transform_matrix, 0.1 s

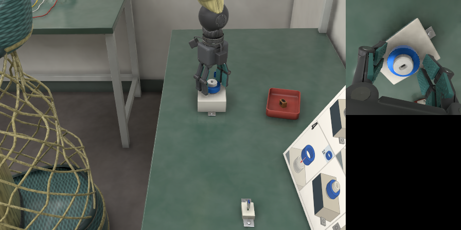R 676 -315 70, 0 0 -100, 97 25 0, 68. Base. Camera 220 -1298 764, 25 76 -60, 94 -34 -4
matrix: -0.252 0.968 -0.002 0.676 0.968 0.252 0.000 -0.315 0.000 -0.002 -1.000 0.070; gripper: 0.068
base: 0.000 0.000 0.000

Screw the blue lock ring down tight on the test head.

matrix: -0.253 0.968 0.000 0.675 0.968 0.253 -0.001 -0.314 0.000 0.000 -1.000 0.078
